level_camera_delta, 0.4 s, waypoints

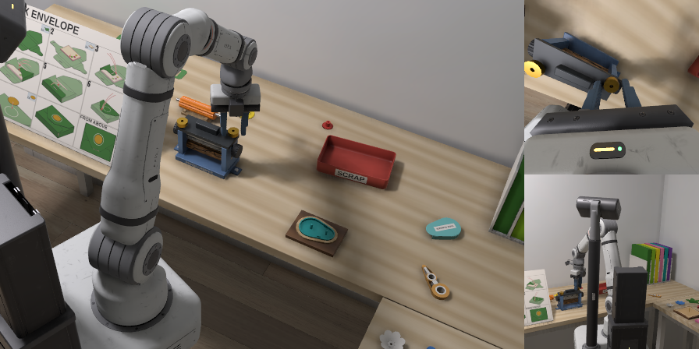R -3 1088 1241, -1 100 0, 99 1 10, 35. Base. Camera 1205, 4 70 71, 100 -6 0

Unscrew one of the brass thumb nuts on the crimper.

R500504500500500499478
